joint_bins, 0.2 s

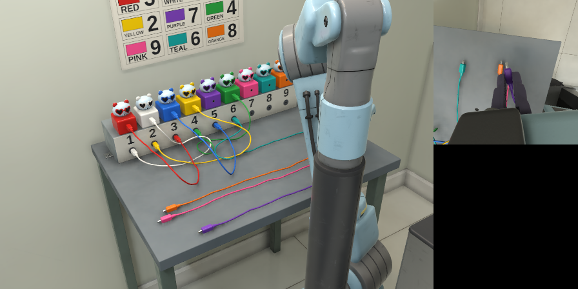R joints -17 17 -61 118 -7 34 20, 406 -307 89, 14 -45 -88, -94 -33 1, 11. Torso joints 299. Base. Camera -337 468 666, 76 -39 -52, -48 -88 -5

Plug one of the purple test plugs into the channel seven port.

130 123 147 116 128 134 106 0 128 128 128 128
